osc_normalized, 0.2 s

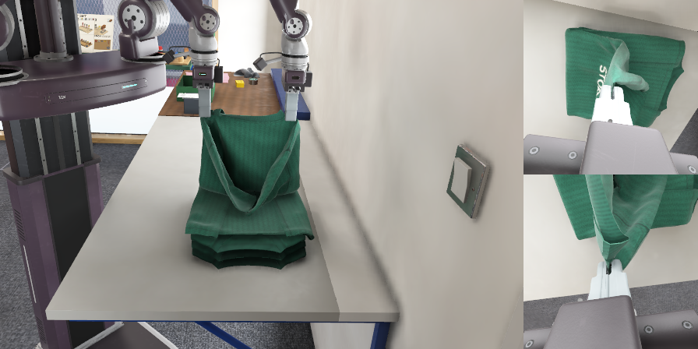R 248 223 305, -3 3 -100, 67 -74 -4, 4. L 412 369 302, 0 0 -100, 67 -74 0, 2. Base. Camera 1049 -536 632, -57 71 -41, 77 64 5

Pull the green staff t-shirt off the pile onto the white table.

[-0.051, 0.058, 0.079, -0.003, -0.005, 0.000, 0.89, -0.055, 0.060, 0.078, 0.000, 0.000, 0.000, 1.00, 0.000, 0.000, 0.000]
